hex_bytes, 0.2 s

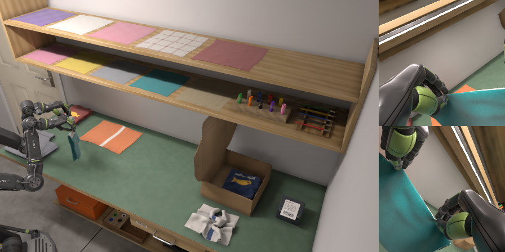R -655 1057 1447, 49 85 18, 60 -48 64, 0, tips 16 47 121, 22 58 125, 4 57 124, -13 54 121, -28 56 109. L -714 1053 1588, 51 84 18, -61 50 -62, 0, tips 15 -43 122, 21 -57 126, 4 -54 124, -12 -51 122, -27 -53 110. Base. Camera 1384, 0 58 82, 100 0 0

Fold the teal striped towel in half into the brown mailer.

800800800800800800FFF800800800800800800800800800800800800800800800800800800800800800FFF7FB7EB7FA80180C7FB80080080080080C8007FF80C80085C6A784A
